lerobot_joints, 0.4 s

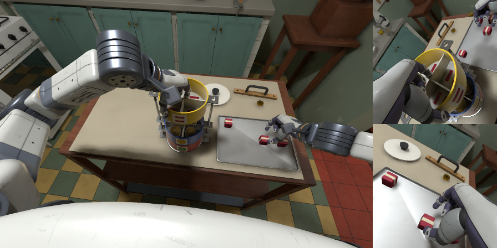R joints 91 75 -122 126 30 -39 86, 465 -262 76, 4 24 -97, 100 0 4, 25, tips 15 19 124, 15 75 125, 6 43 74, -10 40 66, -21 39 60. L joints 61 39 -51 136 58 -96 45, 420 77 244, 0 1 -100, -82 57 0, 48, tips 14 -4 124, 15 -90 126, 6 -45 63, -10 -43 56, -22 -42 51. Torso joints 743. Base. Head 7 56. Camera 121 9 602, 56 7 -83, 13 -99 0
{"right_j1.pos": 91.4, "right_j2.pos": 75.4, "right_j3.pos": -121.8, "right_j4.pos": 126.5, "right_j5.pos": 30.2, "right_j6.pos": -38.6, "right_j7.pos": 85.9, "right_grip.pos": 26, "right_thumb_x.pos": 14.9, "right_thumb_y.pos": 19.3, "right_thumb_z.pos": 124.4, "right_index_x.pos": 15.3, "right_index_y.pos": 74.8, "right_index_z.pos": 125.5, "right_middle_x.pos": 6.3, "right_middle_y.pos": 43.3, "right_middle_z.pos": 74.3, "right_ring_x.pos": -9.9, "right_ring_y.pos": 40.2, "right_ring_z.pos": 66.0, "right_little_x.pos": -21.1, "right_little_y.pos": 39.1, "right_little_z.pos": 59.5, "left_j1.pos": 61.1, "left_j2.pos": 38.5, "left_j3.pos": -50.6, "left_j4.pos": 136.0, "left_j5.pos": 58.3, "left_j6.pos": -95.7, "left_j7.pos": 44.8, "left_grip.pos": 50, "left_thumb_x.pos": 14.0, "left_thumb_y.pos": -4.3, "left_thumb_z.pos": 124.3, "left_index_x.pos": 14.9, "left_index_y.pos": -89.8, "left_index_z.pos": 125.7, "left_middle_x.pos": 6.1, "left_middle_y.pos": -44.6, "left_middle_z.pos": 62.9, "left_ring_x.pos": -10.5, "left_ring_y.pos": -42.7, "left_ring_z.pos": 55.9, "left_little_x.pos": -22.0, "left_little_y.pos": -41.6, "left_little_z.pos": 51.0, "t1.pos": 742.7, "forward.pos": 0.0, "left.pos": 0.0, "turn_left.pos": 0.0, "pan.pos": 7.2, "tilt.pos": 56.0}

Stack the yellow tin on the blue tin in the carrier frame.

{"right_j1.pos": 91.4, "right_j2.pos": 75.4, "right_j3.pos": -121.8, "right_j4.pos": 126.5, "right_j5.pos": 30.2, "right_j6.pos": -38.7, "right_j7.pos": 85.9, "right_grip.pos": 26, "right_thumb_x.pos": 15.1, "right_thumb_y.pos": 19.6, "right_thumb_z.pos": 124.4, "right_index_x.pos": 15.3, "right_index_y.pos": 74.8, "right_index_z.pos": 125.5, "right_middle_x.pos": 6.3, "right_middle_y.pos": 43.3, "right_middle_z.pos": 74.4, "right_ring_x.pos": -9.9, "right_ring_y.pos": 40.1, "right_ring_z.pos": 66.1, "right_little_x.pos": -21.5, "right_little_y.pos": 39.3, "right_little_z.pos": 59.2, "left_j1.pos": 60.2, "left_j2.pos": 38.9, "left_j3.pos": -50.9, "left_j4.pos": 136.6, "left_j5.pos": 56.8, "left_j6.pos": -95.0, "left_j7.pos": 45.4, "left_grip.pos": 34, "left_thumb_x.pos": 15.9, "left_thumb_y.pos": -19.3, "left_thumb_z.pos": 124.3, "left_index_x.pos": 16.3, "left_index_y.pos": -74.2, "left_index_z.pos": 125.8, "left_middle_x.pos": 6.1, "left_middle_y.pos": -44.7, "left_middle_z.pos": 62.9, "left_ring_x.pos": -10.7, "left_ring_y.pos": -43.0, "left_ring_z.pos": 55.6, "left_little_x.pos": -21.3, "left_little_y.pos": -40.9, "left_little_z.pos": 51.6, "t1.pos": 742.7, "forward.pos": 0.0, "left.pos": 0.0, "turn_left.pos": 0.0, "pan.pos": 7.4, "tilt.pos": 55.9}
